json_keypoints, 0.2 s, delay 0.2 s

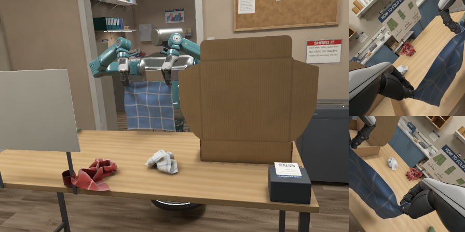R 527 -101 297, -13 0 -99, 98 17 -13, 0, tips 15 40 124, 22 52 125, 4 52 124. L 524 130 297, -14 -1 -99, -98 14 13, 0, tips 14 -39 125, 20 -47 124, 4 -47 126. Base. Camera 1977 568 536, -93 -27 -27, -26 96 -7
{"right": {"points": [543.3, -101.1, 415.7, 517.3, -102.9, 298.1, 536.9, -99.4, 295.5], "thumb": [14.6, 39.8, 123.6], "index": [22.1, 52.0, 125.3], "middle": [4.0, 51.8, 124.2]}, "left": {"points": [540.3, 130.8, 415.9, 514.2, 131.5, 298.4, 533.8, 128.7, 295.7], "thumb": [13.7, -38.7, 125.4], "index": [20.1, -47.3, 124.5], "middle": [4.3, -47.2, 125.8]}, "base": [0.0, 0.0, 0.000]}

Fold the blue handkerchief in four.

{"right": {"points": [532.2, -101.8, 404.6, 501.7, -104.0, 288.2, 521.1, -100.7, 284.7], "thumb": [16.2, 48.2, 120.8], "index": [20.9, 44.7, 122.4], "middle": [4.0, 51.2, 124.0]}, "left": {"points": [528.7, 130.0, 405.3, 498.6, 130.5, 288.7, 518.1, 127.6, 285.4], "thumb": [15.8, -54.1, 119.9], "index": [19.7, -41.0, 121.6], "middle": [4.6, -42.9, 123.7]}, "base": [-0.1, 0.0, 0.000]}
